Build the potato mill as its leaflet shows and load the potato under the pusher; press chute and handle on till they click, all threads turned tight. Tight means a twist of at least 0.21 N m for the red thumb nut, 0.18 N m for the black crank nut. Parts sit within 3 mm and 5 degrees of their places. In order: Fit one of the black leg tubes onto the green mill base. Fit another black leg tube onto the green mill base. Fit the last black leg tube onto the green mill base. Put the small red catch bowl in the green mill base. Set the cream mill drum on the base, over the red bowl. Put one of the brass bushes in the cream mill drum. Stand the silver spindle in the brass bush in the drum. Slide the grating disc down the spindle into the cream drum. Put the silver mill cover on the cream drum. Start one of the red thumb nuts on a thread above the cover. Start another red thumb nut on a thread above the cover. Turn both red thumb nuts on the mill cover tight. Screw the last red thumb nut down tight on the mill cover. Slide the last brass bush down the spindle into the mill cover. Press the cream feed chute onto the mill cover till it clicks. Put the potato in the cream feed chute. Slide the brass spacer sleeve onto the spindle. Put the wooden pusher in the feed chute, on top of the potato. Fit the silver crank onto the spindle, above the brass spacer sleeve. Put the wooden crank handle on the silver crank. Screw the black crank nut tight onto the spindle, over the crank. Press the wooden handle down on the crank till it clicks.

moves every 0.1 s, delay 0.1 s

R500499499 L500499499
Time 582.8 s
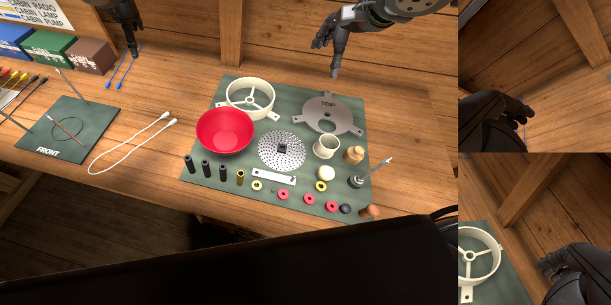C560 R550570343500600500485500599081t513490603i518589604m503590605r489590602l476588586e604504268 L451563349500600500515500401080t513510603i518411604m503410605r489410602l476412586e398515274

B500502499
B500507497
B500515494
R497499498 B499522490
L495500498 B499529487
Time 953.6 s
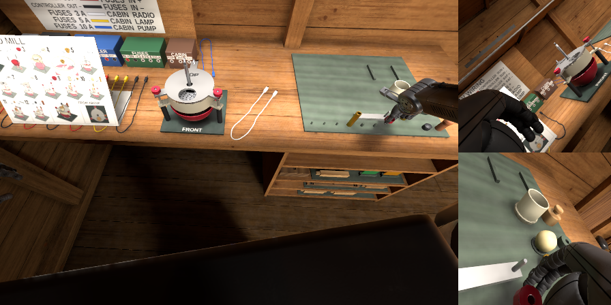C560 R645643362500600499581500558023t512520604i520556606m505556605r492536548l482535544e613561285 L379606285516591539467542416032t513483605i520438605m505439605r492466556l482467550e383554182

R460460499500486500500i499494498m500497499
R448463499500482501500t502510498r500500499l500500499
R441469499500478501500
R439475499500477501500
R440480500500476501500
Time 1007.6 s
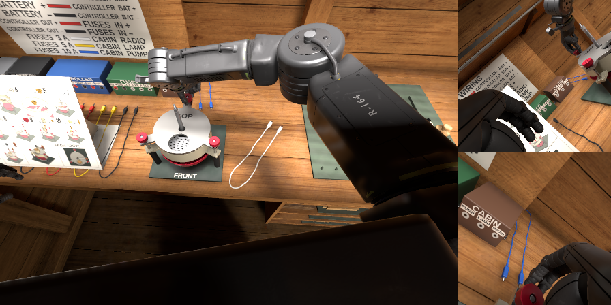C560 R466619363499600499528501596023t510521604i520557605m504557605r492534551l482533546e530555316 L380607285516591539467542416032t513483605i520438605m505439605r492466556l482467550e384554182

R502499500500451500500t501500500i500503500m500502500
R503499499500437500500i500501500
R502499498500431500500m500499500
R502498498500430501500m500499500
R501498499500431501500
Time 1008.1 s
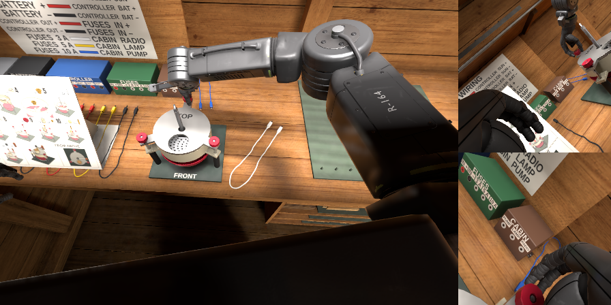C560 R466619363502600499460502591027t511520604i520560605m504559605r492534552l482533547e546555318 L380606285516591539467542416032t513483605i520438605m505439605r492466556l482467550e384554182

R501498500501434502500
R501498501501441503500t502502500m501501500r500500503l500500503
R501497500501458503500t501504500
R501498499500481502500
R501498499501512501500t500505499i500497499m500497499l501500500e502489501
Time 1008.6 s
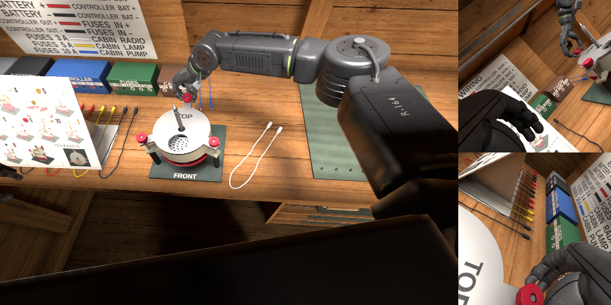C560 R466619363501600500406501533026t513521604i520560605m505560605r492534555l482533550e550561318 L379607285516591539467542416032t513483605i520438605m505439605r492466556l482467550e384554181

R501500499500537500500t501514496i499492498m500492498r500500498l501500498e503483501
R501499499500554501500t502523492i499488497m500488496
R501499499501563501500t503524491r500500497l501500498
R501498500501568501500i498488497m499487496l500500498
R501498500502570501500i498488497r500500498e461497497
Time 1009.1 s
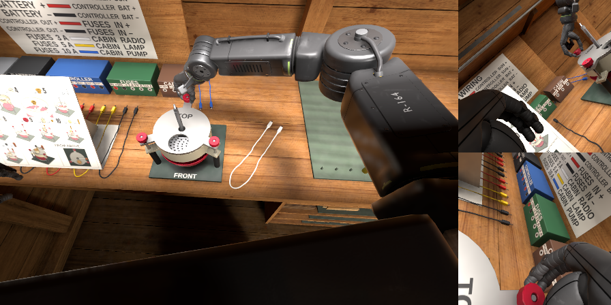C560 R466619363501600499433502574021t512524604i520558605m506559605r492534553l482533548e550556318 L380607285516591539467542416032t513483605i520438605m505439605r492466556l482467550e384554182

R501499500502571500500r500500498l500500498e447497494
R502498501502570499500t504520493i498490497m500489496e441497489
R502498500502554499500t503509498i499496499m500495499r500501500l501500500
Rt502500500i499501500m500501500r500500501l500500501
R502499499501496500500t503500500i500502500m500503500
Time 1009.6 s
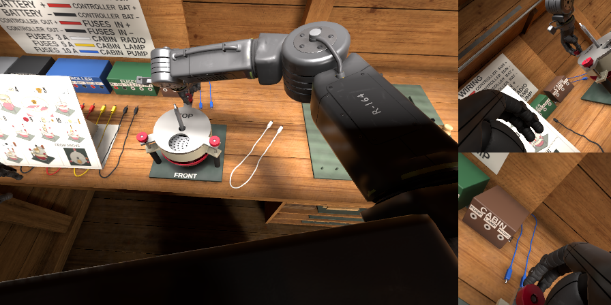C560 R467618363500600499523501597021t508523604i521556605m505557605r492534551l482533546e532555316 L380606285516591539467542416032t513483605i520438605m505439605r492466556l482467550e384554182

R501499499500464500500t503499500i500503500m500504500
R501500499500443500500t503500500
R501499499500433500500i500501500m500500501
R501499498499430501500i500499500m500499500
R502499498499429501500
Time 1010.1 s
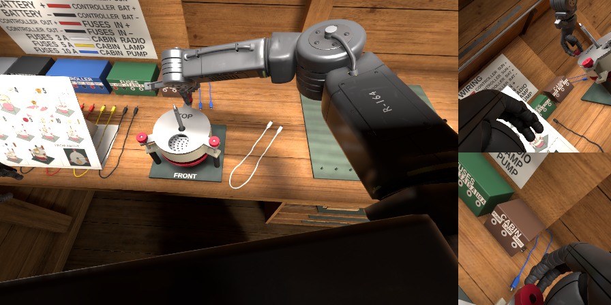C560 R466619363501600500481501598027t512520604i520559605m505560605r492534552l482533547e541555318 L380606285516591539467542416032t513483605i520438605m505439605r492466556l482467550e384554182

R501498499500432502500t500502499
R501497500501435503500t500501500
R500497500501447504500t501503500i499500500m501500500r500500504l500500503
R500497500501465504500t501498501
R500498499501493502500t501508498i499496499m500496499r500500502l500500502e499500500
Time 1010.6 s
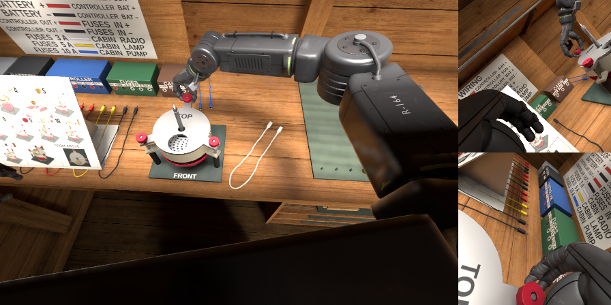C560 R466619363502600499407502538026t512521604i520560605m505560605r492533554l482533548e550561318 L379606284516591539467542416032t513483605i520438605m505439605r492466556l482467550e384554181

R501499499500523501500t502518494i499491498m499491497r500500498l501500498
R501499499500545500500t502525491i499488497m499489496e502482501
R501498499500559501500t503523493i499490498r500500497
R500498500501566501500t504517495i499492498m500492497l500500498
R501498501502569501500t507515496i498494499r500500498
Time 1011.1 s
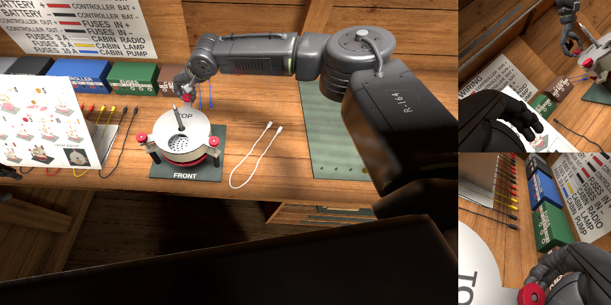C560 R466619362502600499425502566021t509524603i520557604m505559605r492533553l482533547e551557318 L379606285516591539467542416032t513483605i520438605m505439605r492466556l482467550e384554182

R502498502502571501500t509517494i498493498m499488496r500500498l500500498e457498496
R502498502502571500500t510520493i498492498m499487496r500500498e443493492
R503498501502565500500t511522492i497491497m499486495r500500498l500501498
R501498499502544500500t511523491m500492497r500501498
Rt512523491
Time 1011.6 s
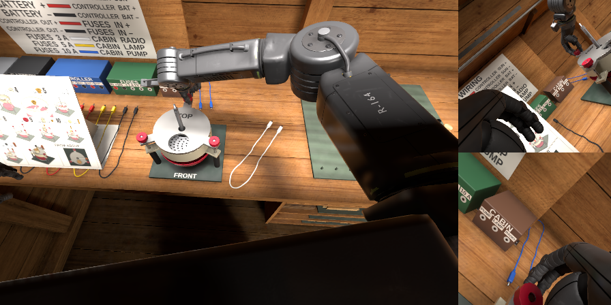C560 R467619363500600499513501599019t507524603i521556605m505555604r492533550l482533545e534555317 L380606285516591539467542416032t513483605i520438605m505439605r492466556l482467550e384554182

Rt514523491i498490497m500497499r500501499l500501499
Rr500501499
Ri499489497l500501499
Rt513520492i499490497
Rt506509498i499496499m500499500
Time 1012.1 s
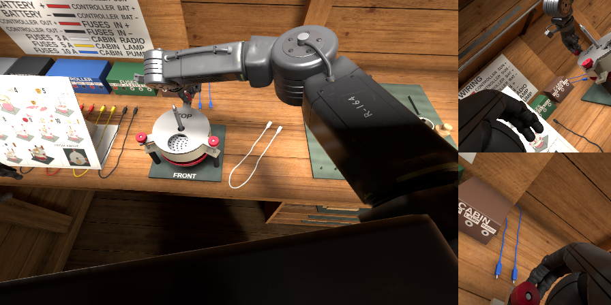C560 R467618363500600501533499594016t507525603i519556604m505552603r492535548l482535543e529556316 L379606285516591539467542416032t513483605i520438605m505439605r492466556l482467550e383554182

Rt500499500i499500500m500501500
Rt500499500i500501500l500499501
Rt501499500i500502500m500502500
Rt502499500i500503500m500502500
Rt503499500m500502500
R499499498i501500500
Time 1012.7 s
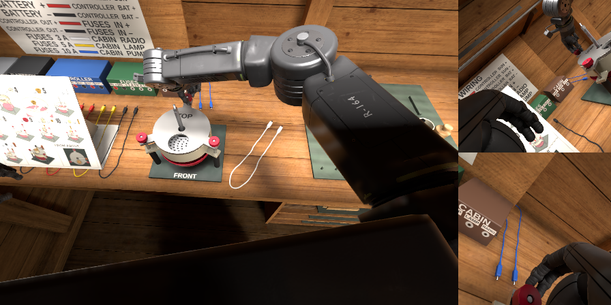C560 R467618363500600501533499594024t505521603i519560605m505556603r492535548l481534544e529555315 L379606285516591539467542416032t513483605i520438605m505439605r492466556l482467550e384554182

Rt503500500i500498500m500501500
R499499499t503501500i500497500
R498499499t503501500
R498499499499490500500
R499499499499476500500t503502500e521504505
R500499499500464500500m501498499
R501499498500459501500
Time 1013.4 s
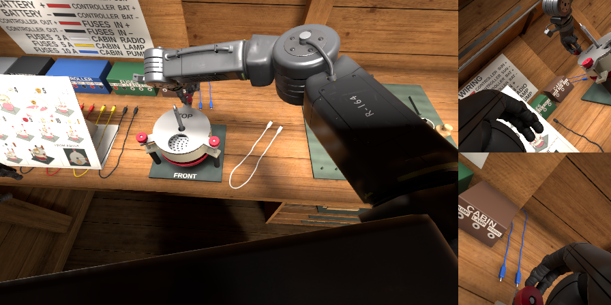C560 R466618363501600500523500597025t507520603i519558605m505557603r492535548l481534544e531555316 L380606285516591539467542416032t513483605i520438605m505439605r492466556l482467550e384554182

R502499499500467501500t501504499
R501499499500480501500m500498499
Rm500497499
Rt503501501i501502501m500503502r500499504l501499503
Rt504507500i500498500m500500502r500499507l501499505
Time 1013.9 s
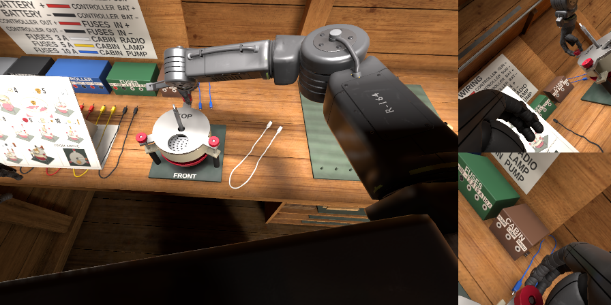C560 R466618363500600500483500599024t509520603i519557605m506557603r492535548l481534544e541556318 L379606285516591539467542416032t513483605i520438605m505439605r492466556l482467550e383554181

Rt504515497i500494499m499496500r500500504l501499503
Rt504518495i499491497m499492497r499501499l500501499
R501499499500501500500t504519494i499491497m499491496r500500498l500500498
R501499500500510500500t504521493i499490497m500490496r500500498l500500498
R501499499500524500500t504523492i499490497r500500498l500501498e477498497
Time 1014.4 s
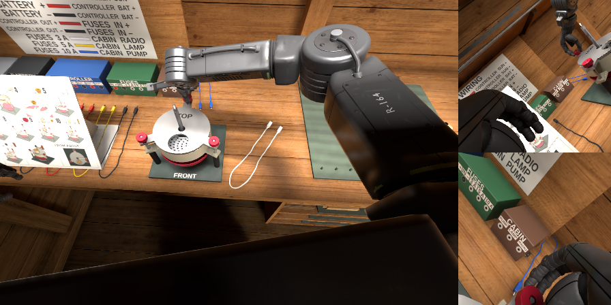C560 R466618363500600500483500599022t510522604i519556605m505557604r492534551l482534546e541556318 L379606285516591539467542416032t513483605i520438605m505439605r492466556l482467550e384554182

R501499499500536500500l500501498e467497494
R501499500500541500500r500500498e459497492
R501499500501534500500t508522492m499490496r500501498l500501498
R502498499
Rt514522493i498493498m499489496
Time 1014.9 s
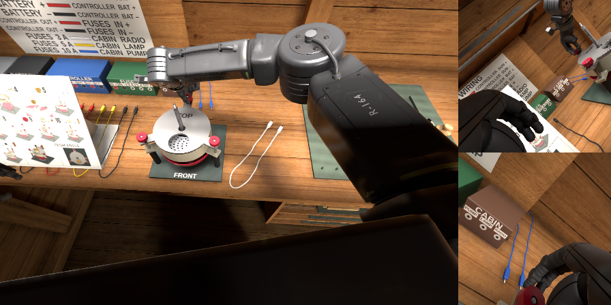C560 R466618363500600500525500597019t503524603i520554604m506557604r492535548l482535544e531555316 L380606285516591539467542416032t513483605i520438605m505439605r492466556l482467550e384554182

hold
Rt516521493m499488495r499501499
hold
Rt511514496i498495498m499492497
Rt502503500i500499500m500498500r501500500
Rt500499500i500501500m500501500r501499501
Rt500499500i500501500m500502500
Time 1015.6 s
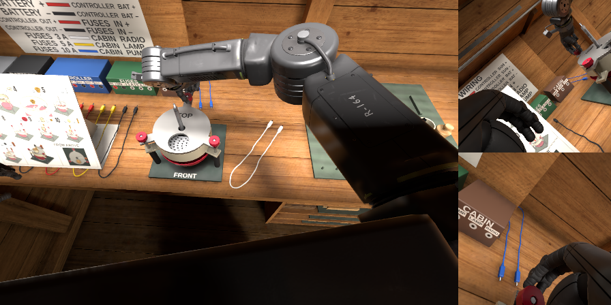C560 R466617363500600500532500595020t503523603i520555604m505558604r491536547l482535542e529555315 L380606285516591539467542416032t513483605i520438605m505439605r492466556l482467550e384553181

Rt500499500i500502500m500502500
Rt500498500i500502500m500503500
Rt500497500i500503500
Rm501500500
Rt502497500m500499500r500500501l500500501
Rt506498501i499501500r500500503l501498502
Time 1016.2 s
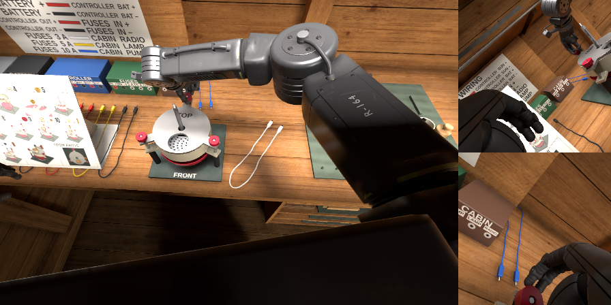C560 R466617363500600500533500595028t502519603i521560605m506561604r492535548l482535542e529555315 L380606285516591539467542416032t513483605i520438605m505439605r492466556l482467550e384554181

Rt508498502m499500501r500499503l500499503
Rt507499502i499501501m500501501r500499506l500498505
Rt505500501l500499504
Rt503500500i500501500l500500503
Rt502501500i500499500m500499500r499500502l501500502
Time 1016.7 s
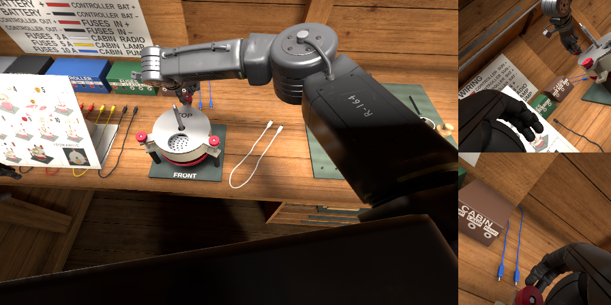C560 R466617363500600500533500595031t511517605i520561606m506561605r492534554l482533548e528555315 L380606285516591539467542416032t513483605i520438605m505439605r492466556l482467550e384554181

Rt501501500
Rl500500501
R501500499500490500500l500500501
R501500499500475500500e521504506
R502499499500462500500
R502499499500456500500
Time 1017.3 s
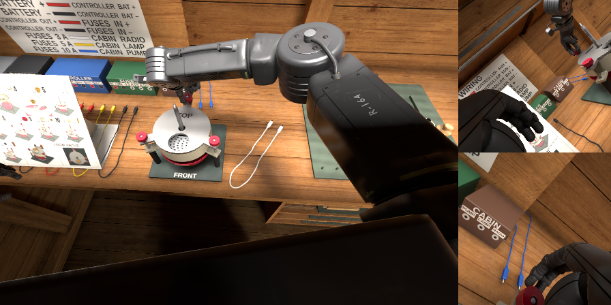C560 R466617363500600500517500599029t512518605i520560605m506560605r491534556l482533550e531555316 L380606285516591539467542416032t513483605i520438605m505439605r492466556l482467550e384554181

R502499499500465500500
R502499499500479500500
hold
Rt500501500i500498500m500499500
Rt500505500i500494500m500495500
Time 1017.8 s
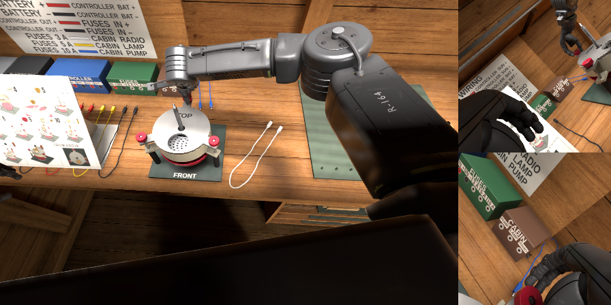C560 R466617363501600500480500598029t513518605i520560605m506560605r491534556l482533550e541555318 L379606285516591539467542416032t513483605i520438605m505439605r492466556l482467550e384554181

hold
Rt500501500i500494500m500495500
Rt501507499i500496499m500497499
Rt501518495i499492497m499493497r500500498l500500498
R501500498t503527490i498488495m499489495
R501500498500510501500t503528490i498487496m499489495r500500497l501500498
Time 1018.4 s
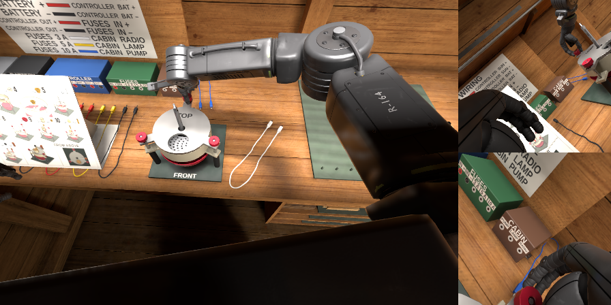C560 R466617363501600500480500598022t512521605i520555605m505556605r491534555l482533549e542555318 L380606285516591539467542416032t513483605i520438605m505439605r492466556l482467550e384554181

R501499499500525501500t503527490i498486496m500488495l501501498e478500497
R501499499500538500500i498485495r500500498e464497494
R501499499500544500500t506526490r500500498l500500498
R501499499500536499500m499487495r500500498l500500498e463498491
Rt512526490i497488496r500500498
